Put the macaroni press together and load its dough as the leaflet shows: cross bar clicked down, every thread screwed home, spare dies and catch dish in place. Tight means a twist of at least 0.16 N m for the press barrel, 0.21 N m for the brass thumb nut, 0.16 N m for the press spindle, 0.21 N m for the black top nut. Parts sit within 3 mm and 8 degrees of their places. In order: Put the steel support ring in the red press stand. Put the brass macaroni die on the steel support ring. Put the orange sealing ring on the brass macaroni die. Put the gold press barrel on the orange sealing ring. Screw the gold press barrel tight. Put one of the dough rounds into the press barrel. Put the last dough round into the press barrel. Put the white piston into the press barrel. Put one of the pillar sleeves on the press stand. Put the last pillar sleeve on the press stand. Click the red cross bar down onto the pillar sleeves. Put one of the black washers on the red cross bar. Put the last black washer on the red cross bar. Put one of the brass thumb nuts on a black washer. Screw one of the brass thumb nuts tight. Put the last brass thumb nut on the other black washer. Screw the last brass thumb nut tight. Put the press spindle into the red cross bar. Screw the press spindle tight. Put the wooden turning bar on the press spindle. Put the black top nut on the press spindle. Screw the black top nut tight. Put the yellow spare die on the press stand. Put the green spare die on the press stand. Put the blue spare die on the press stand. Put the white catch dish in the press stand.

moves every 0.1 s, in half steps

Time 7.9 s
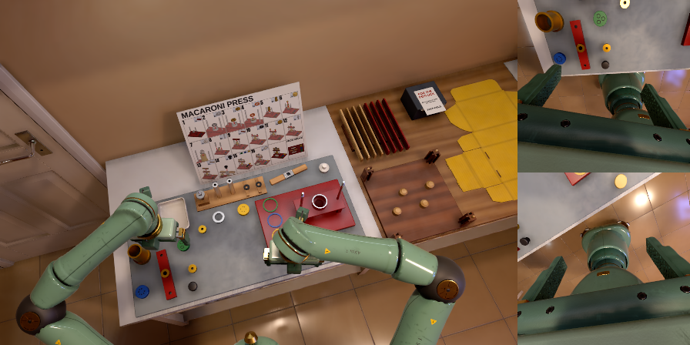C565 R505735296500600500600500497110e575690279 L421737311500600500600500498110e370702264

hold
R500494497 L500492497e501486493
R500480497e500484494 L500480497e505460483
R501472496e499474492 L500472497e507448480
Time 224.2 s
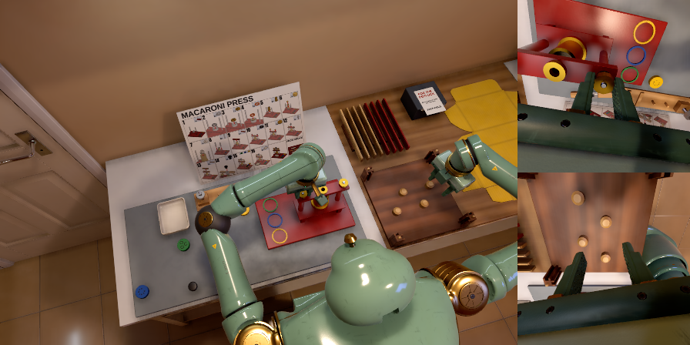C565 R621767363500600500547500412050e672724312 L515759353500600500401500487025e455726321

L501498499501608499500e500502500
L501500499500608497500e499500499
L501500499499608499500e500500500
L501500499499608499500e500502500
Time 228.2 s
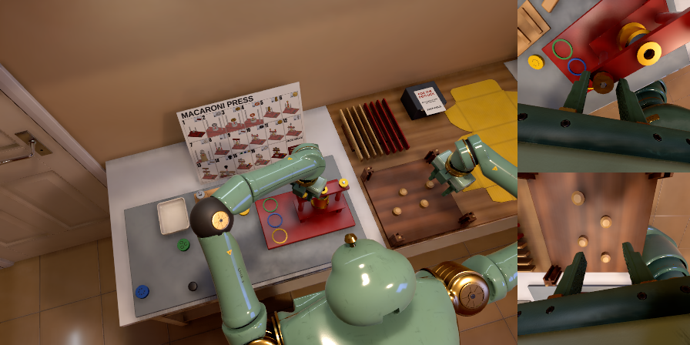C565 R621767363500600500547500412050e672724312 L515759353500600500591500457037e462684309

L499500499500394500500e497502500
L500500500500394500500e499502501
L501498499500394500500e501498499
L501498499501394499500e503496497
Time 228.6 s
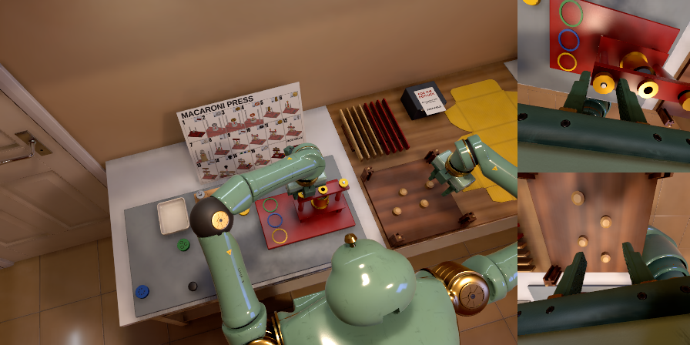C565 R621767363500600500547500412050e672724312 L515759353500600500593500538037e462684309

L500500500501394499500e498496496
L499498499500400500480e499498499
L499498499500432500500
L501500499500470500500
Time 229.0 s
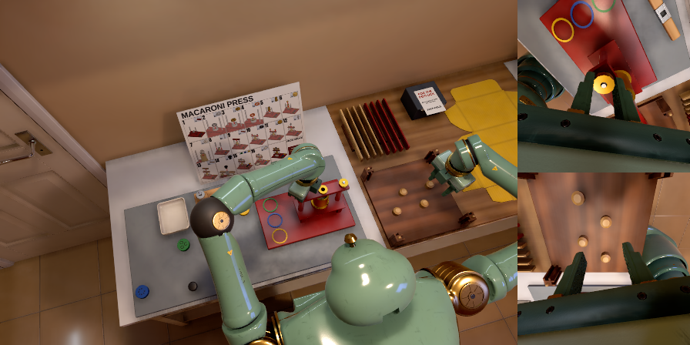C565 R621767363500600500547500412050e672724312 L515759353500600500547500588025e462683308

L501500499500496500500
L501500499500516500500
L501500499500554500500
L501500499500590500500
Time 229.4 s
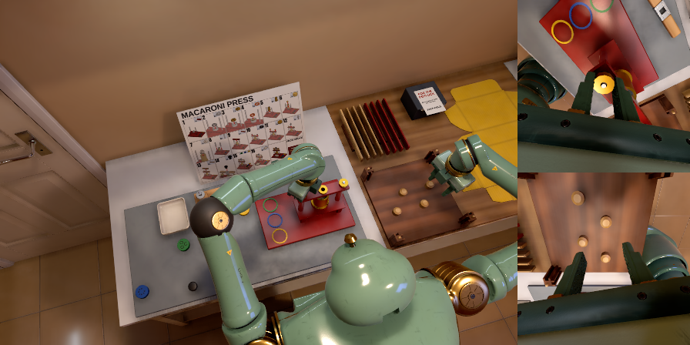C565 R621767363500600500547500412050e672724312 L515759353500600500560500580025e461685309

L501500499500606500500
L501500499499608499500
L501500499499608499500
L501500499500608500500
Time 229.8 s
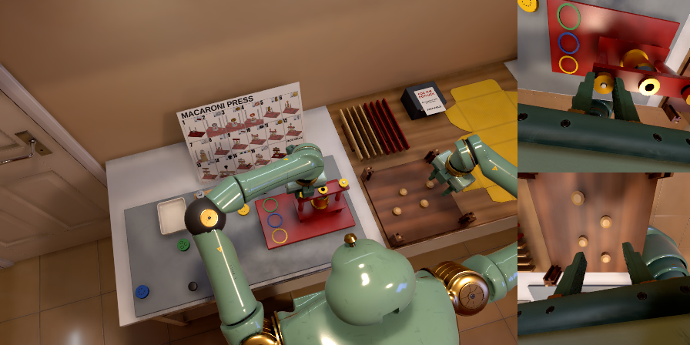C565 R621767363500600500547500412050e672724312 L515759353500600500599500510025e456695313

L501500499500606500500
L501500499500606500500
L501500499500608500500
L501500499500608500500
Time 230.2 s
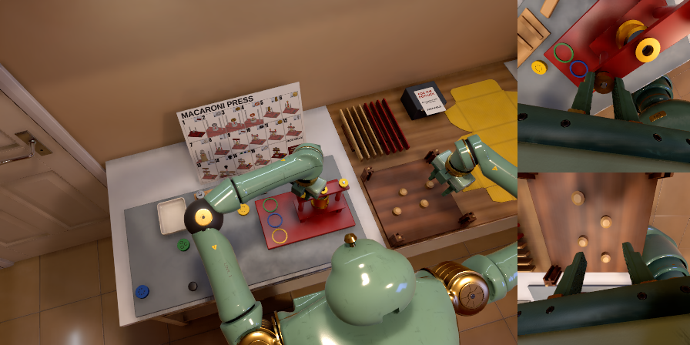C565 R621767363500600500547500412050e672724312 L515759353500600500575500434025e453704316

L501500499499606499500
L501500499499606499500
L501500499500606500500e502550513
L501500499500606500500
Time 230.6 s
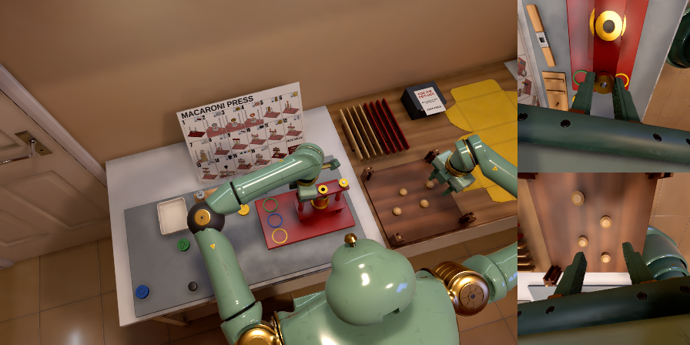C565 R621767363500600500547500412050e672724312 L515759353500600500503500400025e453714319

L501500499499606499500
L501500499499606499500
L501500499499608499500e509546508
L501500499499608499500
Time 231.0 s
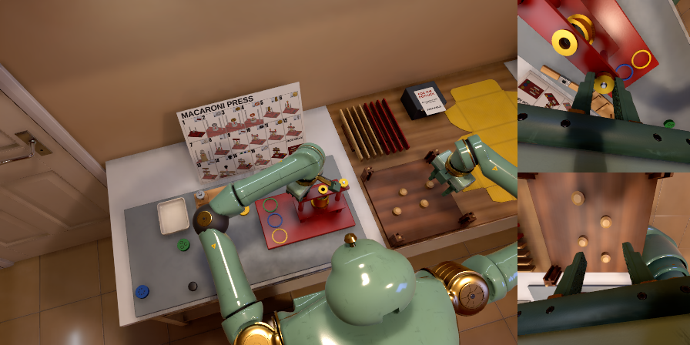C565 R621767363500600500547500412050e672724312 L515759353500600500428500430025e454724320

L501500499500606497500e506518502
L501500499500606497500e500502500
L501500499501606499500e500502500
L501500499501606499500e500502500
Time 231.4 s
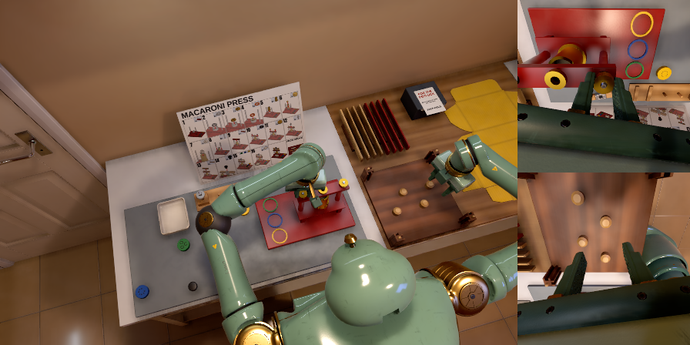C565 R621767363500600500547500412050e672724312 L515759353500600500400500505025e455726321

L501500499500606497500e500502500
L501500499500606497500e501502501
L501500499500608497500e501502501
L501500499500608497500e500504500
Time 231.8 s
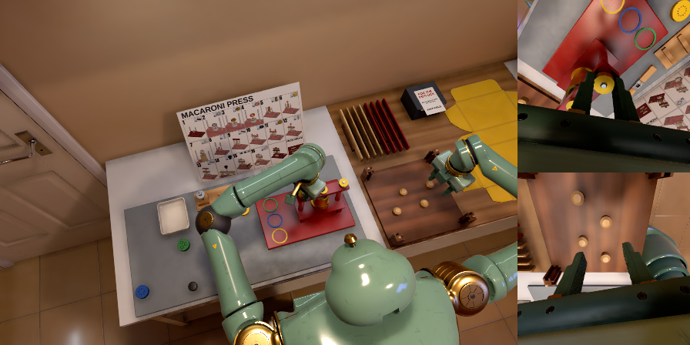C565 R621767363500600500547500412050e672724312 L515759353499600500436499577025e455726321

L501500499500606497500e501508501
L501500499499606499500e503512503
L503500497499606499500
L503500497499600499500
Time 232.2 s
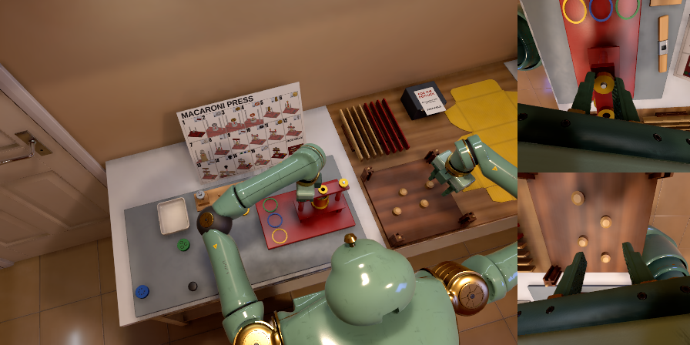C565 R621767363500600500547500412050e672725312 L514759353500600500512500599025e455729321

L503500497499562499500
L501500499499520499500
hold
L501500499499500499500
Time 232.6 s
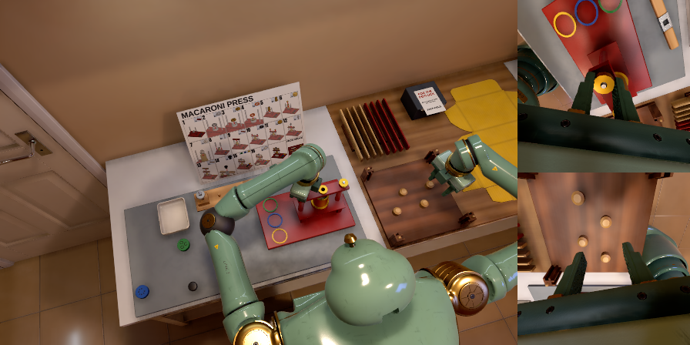C565 R621767363500600500547500412050e672724312 L514759353500600500539500592025e456731321

L501500499499500499512
L501500499499494499500
L501498499500480500500
L499498499500446500500
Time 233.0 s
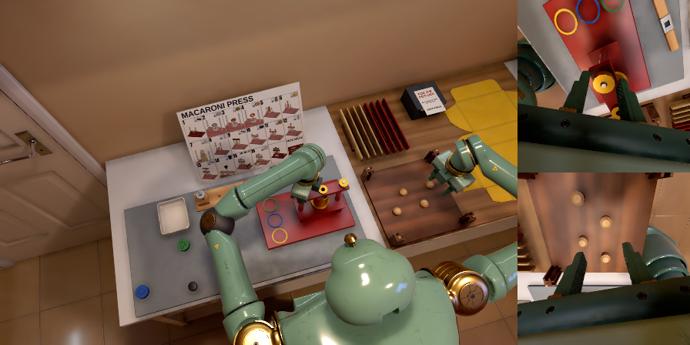C565 R621767363500600500547500412050e672724312 L515760353500600500533500595037e456731321

L500498497500414500500
L501498499500402500500
L500498500500400500500
L499500499500398500500e493466493
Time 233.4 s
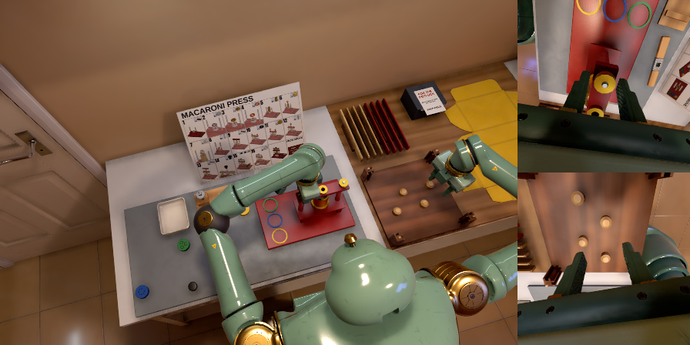C565 R621767363500600500547500412050e672724312 L515759353500600500463500593037e454722320

L499500499500398500500
L499498499501398501500
L501498499501398501500
L501498499500400500500
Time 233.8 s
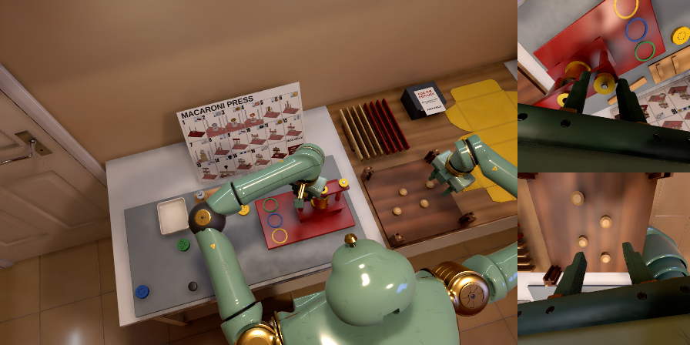C565 R621767363500600500547500412050e672724312 L515760353500600500408500538037e453714318

L499498499500400500500
L499498499500398500500
L501498499500398500500
L501498499500400500500
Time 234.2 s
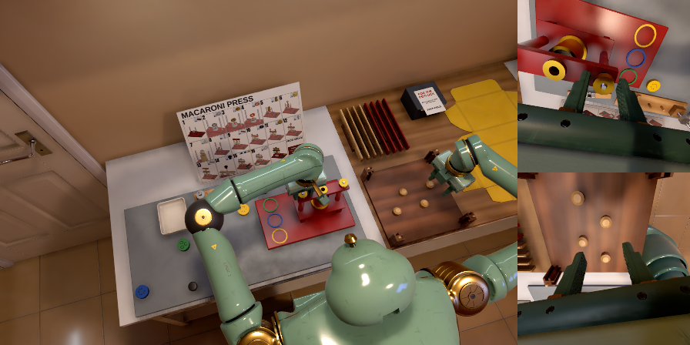C565 R621767363500600500547500412050e672724312 L515760353500600500408500462037e453704316

L499498499500400500500
L499500499500398500500
L500500500500398500500
L500498500500398500500
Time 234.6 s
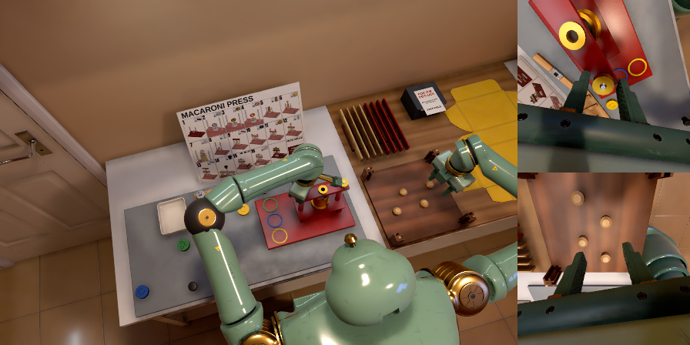C565 R621767363500600500547500412050e672724312 L515760353500600500462500408037e456696314

L500498497500398500500e520454483
L500498497501400501500
L500498500500400500500
L500498500500398500500
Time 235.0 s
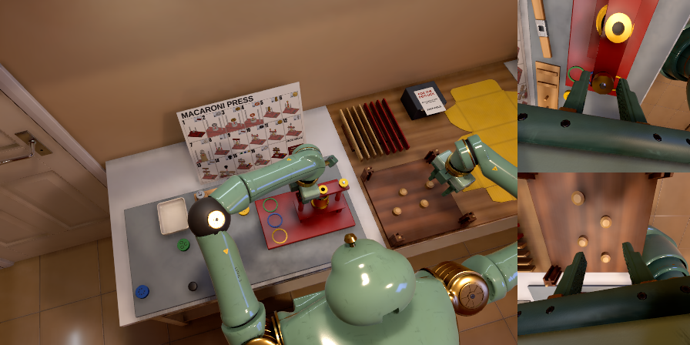C565 R621767363500600500547500412050e672724312 L515760353500600500529500404037e460686310

L499498499500398500500e508486494
L499498499500400500500e496504502
L499500499500400500500e500500500
L500500500500398500500e501498499
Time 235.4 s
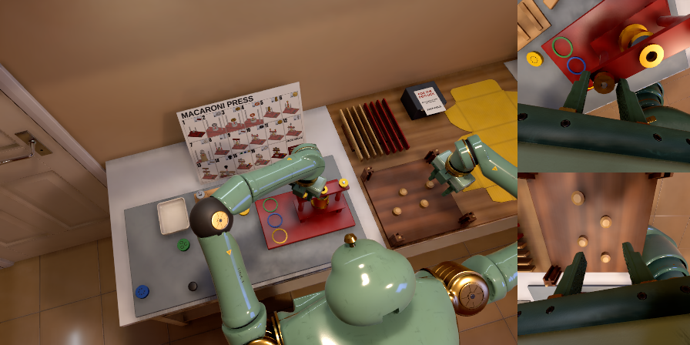C565 R621767363500600500547500412050e672724312 L515760353500600500592500462037e462684309

L501498499501404499480e500500500
L501498499501436499500
L499498499500470500500e499502501
L500500500500496500500
